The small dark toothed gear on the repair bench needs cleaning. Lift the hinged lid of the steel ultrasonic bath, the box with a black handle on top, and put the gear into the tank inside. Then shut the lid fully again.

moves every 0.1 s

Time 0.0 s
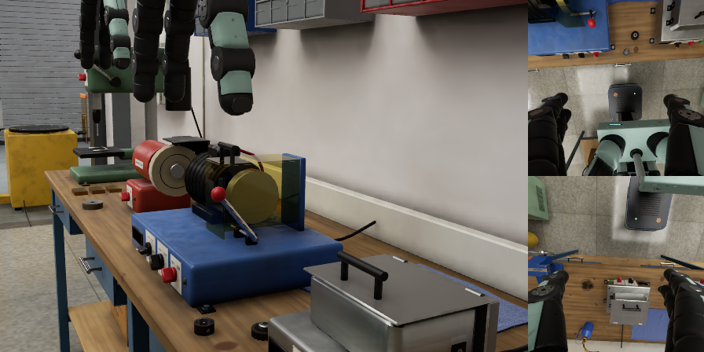C510 R485501374500600500455500589152t500408677i515590678m485590678e407443332 L439493480500600500546500411152t500592677i515409678m485409678e353443479

hold
R501503502501502500500t500504500i500497500m500497500
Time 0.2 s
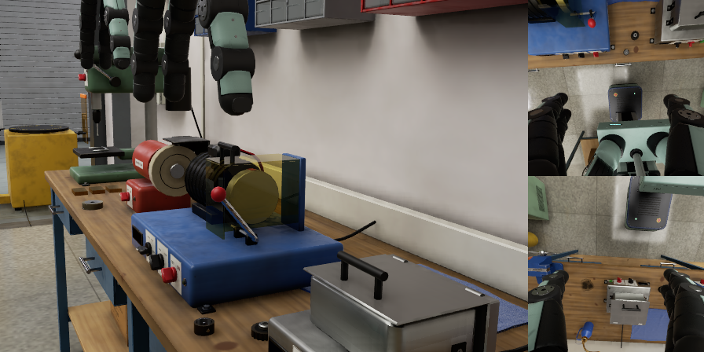C510 R485501374500600500455500589152t500408677i515590678m485590678e407443332 L439493480500600500546500411152t500592677i515409678m485409678e353443479

R503507505502506499500t500507500i500493500m500493500
R505512508503511499500t500510500i500490500m500490500
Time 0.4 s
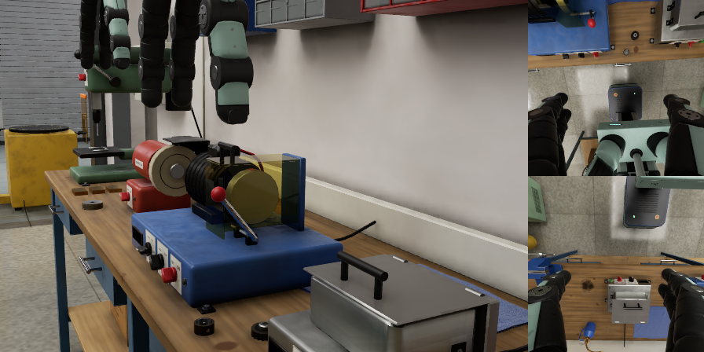C510 R486503376501600502460499592148t500414677i515585679m485585679e407443332 L439493480500600500546500411152t500592677i515409678m485409678e353443479

R506516511505514499500t500510500i500490500m500490500
R506519513506516498500t500504501i500501500m500501500
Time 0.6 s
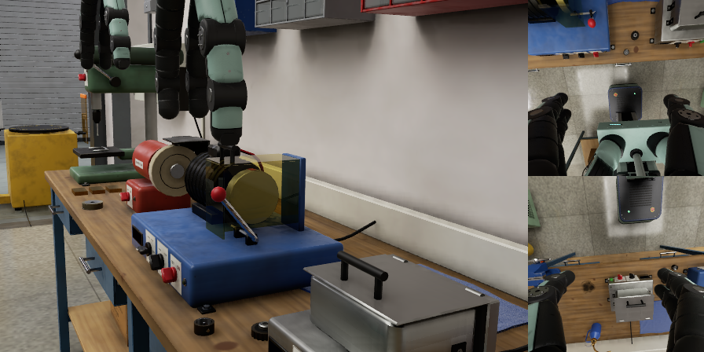C510 R487507378502600505470495595135t500420677i515578679m485578679e408444332 L439493480500600500546500411152t500592677i515409678m485409678e353443479

R507519514506518497500t500505502i500496501m500496501
R507519514506518498500t500496499i500499499m500499499
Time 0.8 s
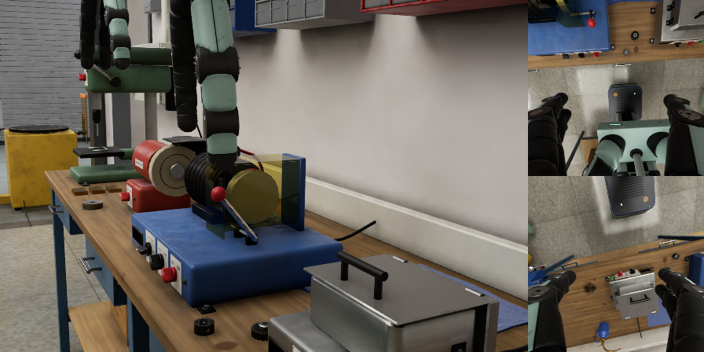C510 R489511381504600509484492598135t500421678i515579679m485579679e408444332 L439493480500600500545500411152t500592677i515409678m485409678e353443479

R507520514506518498500t500500498i500497499m500497499
R507521514506517497500t500502498i500498499m500498499
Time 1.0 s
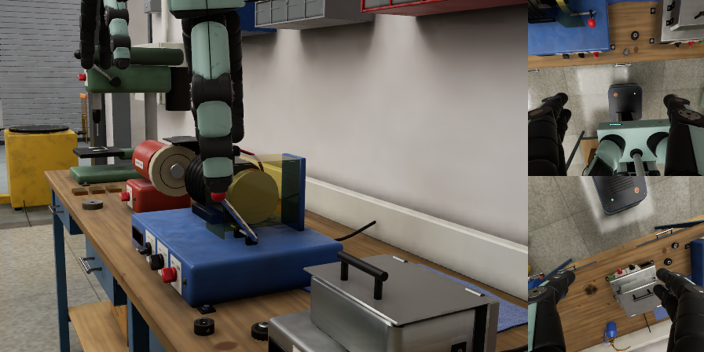C510 R490515384507599512497488599135t500420677i515577678m485577678e408444332 L439493480500600500545500411152t500592677i515409678m485409678e353443479

R506520515506517497500i500497500m500497500
R506520515506518497500t500508502i500493501m500493501
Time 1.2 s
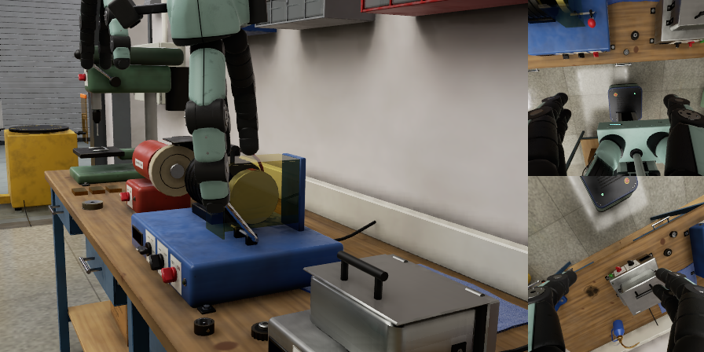C510 R492520387510598515509484598130t500423676i515575678m485575678e408444332 L439493480500600500545500411152t500592677i515409678m485409678e353443479

R507520515507518498500t500517503i500486502m500486502
R507520514507517498500t500499500i500500499m500500499
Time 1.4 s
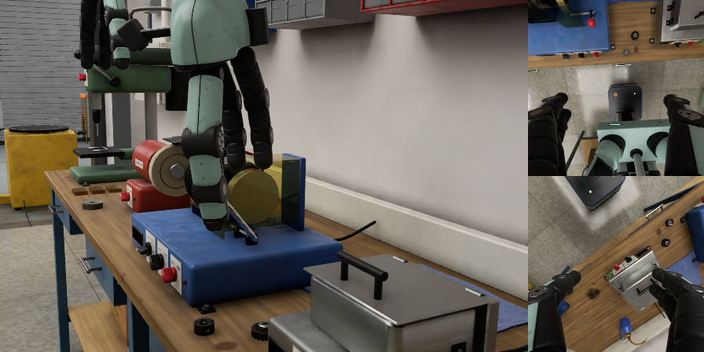C510 R493524391513597518522480595112t500432679i515568679m485568679e409444332 L439493480500600500545500411152t500592677i515409678m485409678e353443479

R507520514506517497500t500495498i500504499m500504499
R506520515506518497500
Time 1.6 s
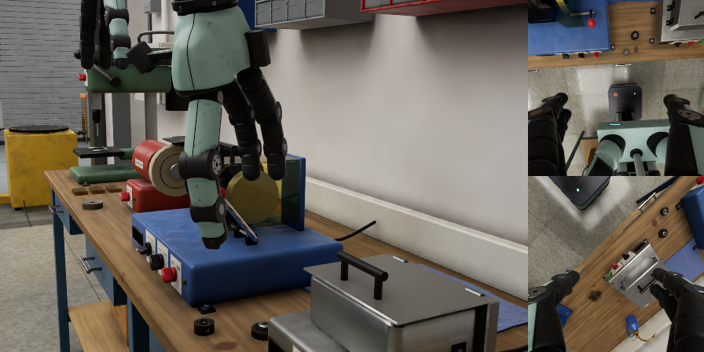C510 R495528394518596520533475591124t500425677i515572678m485572678e409444333 L439493480500600500545500411152t500592677i515409678m485409678e353443479

R506520515506518497500t500497499
R507520514506518498500
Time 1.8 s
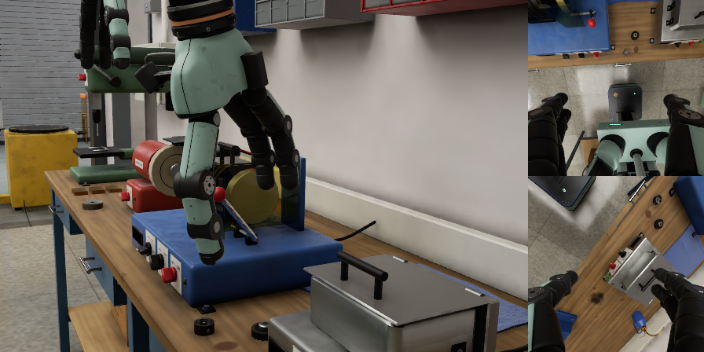C510 R496533397522595521545471585127t500424676i515574678m485574678e410444333 L439493480500600500545500411152t500592677i515409678m485409678e353443479

R507520514506517498500i500501500m500501500
R507520515506517497500
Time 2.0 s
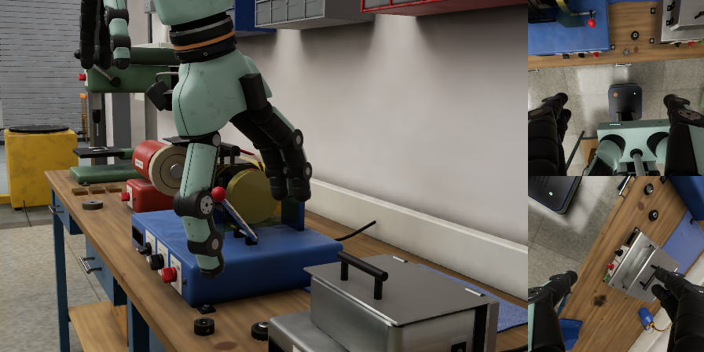C510 R498537400526594522555467577128t500424676i515574678m485574678e412444334 L439493480500600500545500411152t500592677i515409678m485409678e353443479

R507520515506518497500
R507520514506518497500
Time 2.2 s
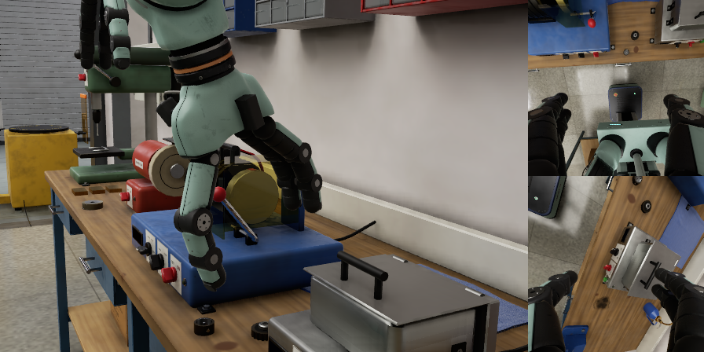C510 R500541403530593522564463567128t500424676i515574678m485574678e413445336 L439493480500600500545500411152t500592677i515409678m485409678e353443479

R506521514506517498500
R506520514506517498500
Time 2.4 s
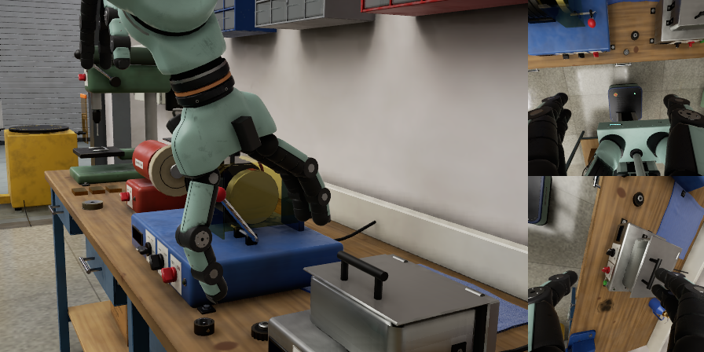C510 R501546406534591522572460557128t500424676i515574678m485574678e415445338 L439493480500600500545500411152t500592677i515409678m485409678e353443479

R506518514505517498500
R505515512504514498500
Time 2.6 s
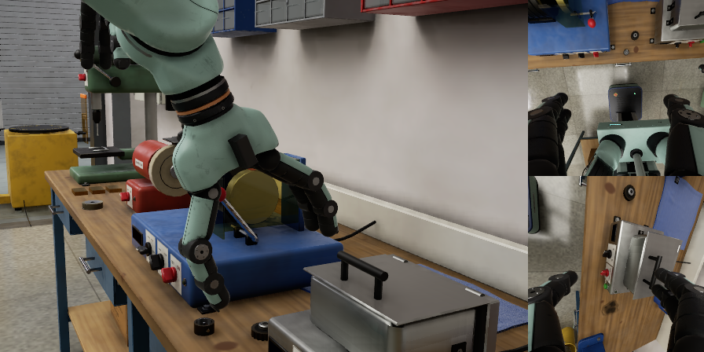C510 R503550409538590521577457546128t500424676i515574678m485574678e417446341 L439493480500600500545500411152t500592677i515409678m485409678e353443479

R504512509503510498500
R502507505502506499500
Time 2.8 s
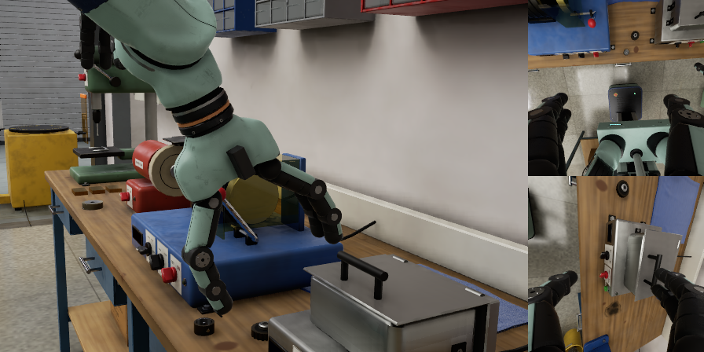C510 R504552411540589520580455541128t500424676i515574678m485574678e418446344 L439493480500600500546500411152t500592677i515409678m485409678e353443479

hold
hold
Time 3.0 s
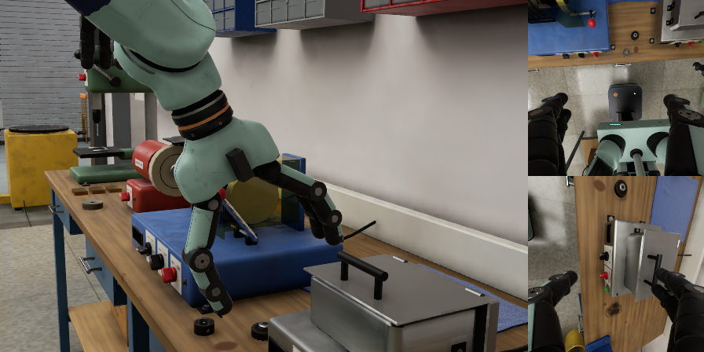C510 R503552411540589520580455539128t500424676i515574678m485574678e419446345 L439493480500600500545500411152t500592677i515409678m485409678e353443479

hold
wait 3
R504509501501500499500
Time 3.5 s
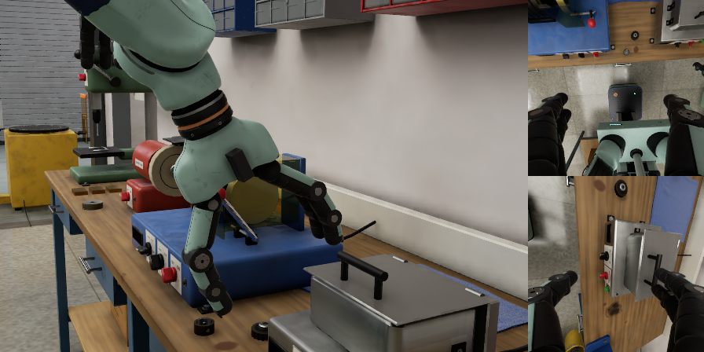C510 R504552411540589520580455540128t500424676i515574678m485574678e419446345 L439493480500600500545500411152t500592677i515409678m485409678e353443479

R509517502501500497500
R513525503501499497500
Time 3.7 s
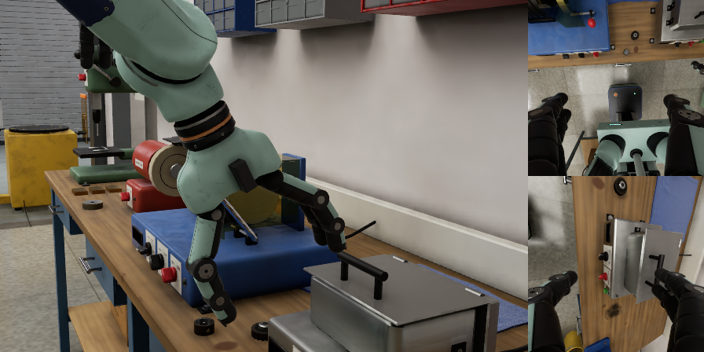C510 R505556411542588521579453539128t500424676i515574678m485574678e421447346 L439493480500600500546500411152t500592677i515409678m485409678e353443479

R515526505502499496500
R515526504
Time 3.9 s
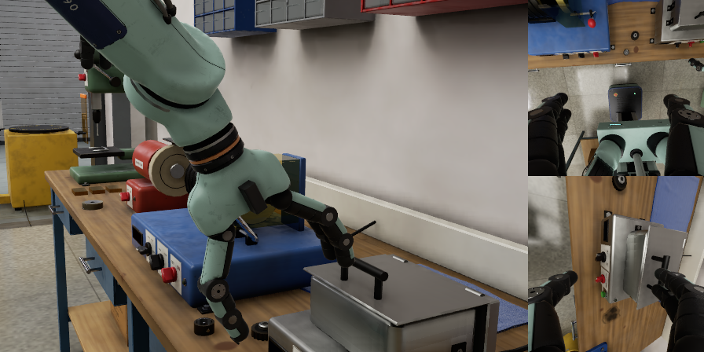C510 R509561412544587522578451539128t500424676i515574678m485574678e424449349 L439493480500600500546500411152t500592677i515409678m485409678e353443479

R513523505502499497500
R511517504
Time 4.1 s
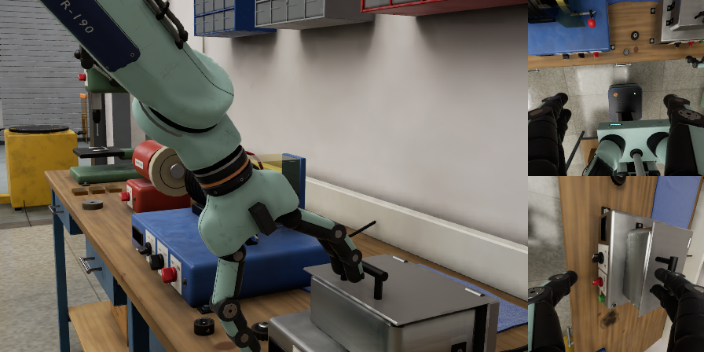C510 R512566413545586523577449539128t500424676i515574678m485574678e427450353 L439493480500600500546500411152t500592677i515409678m485409678e353443479

R508510504
R507497504500500500500
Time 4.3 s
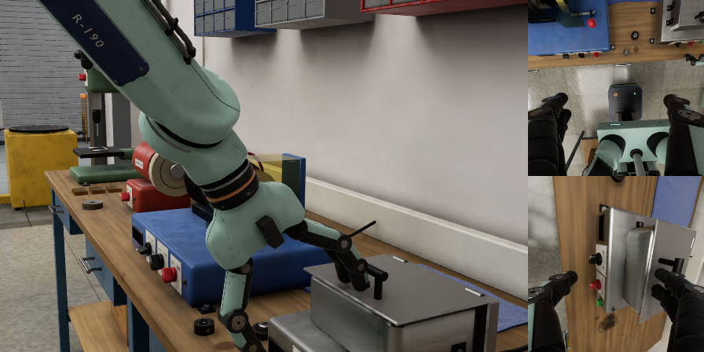C510 R513569414546586524576449539127t500424676i515574678m485574678e429452355 L439493480500600500545500411152t500592677i515409678m485409678e353443479

R507484504499500501500
R510474505498500503500
